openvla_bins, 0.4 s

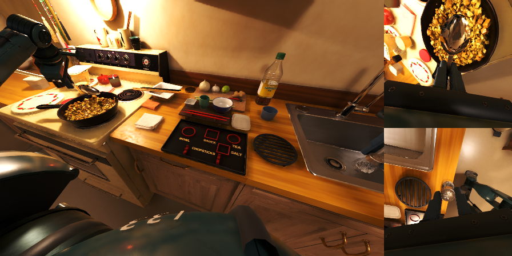R 410 64 280, 0 74 68, 8 68 -73, 28. L -505 -182 532, -32 38 87, 20 92 -33, 8. Base. Head 20 42. Camera 421, 0 -74 -67

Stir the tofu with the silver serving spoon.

128 128 128 128 128 128 44 198 144 138 137 133 74 0 128 128 128 128 128
